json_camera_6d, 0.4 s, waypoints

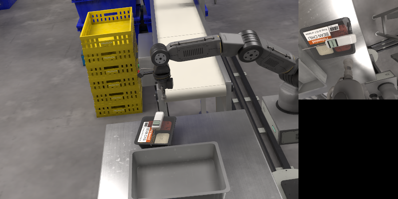R 61 -2 1653, 11 86 51, 16 -52 84, 40. Base. Camera 1869, -12 -85 -51
{"arm": {"position": [0.061, -0.002, 1.653], "rotation": [-0.981, 0.011, 0.195, 0.161, -0.517, 0.841], "gripper": 0.040}, "base": [0.000, 0.000, 0.000]}

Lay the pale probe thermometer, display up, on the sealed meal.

{"arm": {"position": [0.069, -0.016, 1.647], "rotation": [-0.980, 0.015, 0.198, 0.161, -0.521, 0.838], "gripper": 0.040}, "base": [0.000, 0.000, 0.000]}
